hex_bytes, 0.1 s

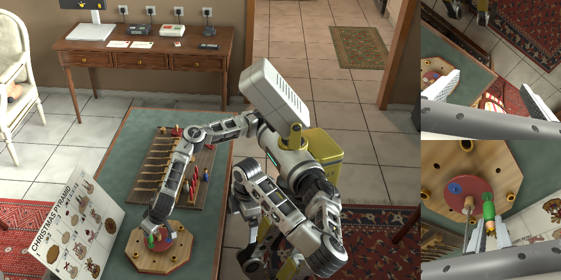R -242 1169 1009, -35 91 23, -56 0 -83, 17. L 85 946 843, 0 100 0, 32 0 -95, 110. Base. Camera 2097, -1 60 80, 100 2 0

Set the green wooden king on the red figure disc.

800800800800800800FFF800800800800800800000800800800
